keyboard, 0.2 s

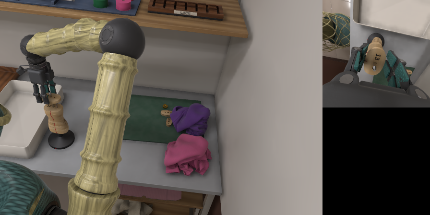R -426 777 891, 0 100 0, 17 0 99, 52. Base. Camera 1058, 5 67 74, 100 -8 0

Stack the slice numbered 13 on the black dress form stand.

> f20 x8
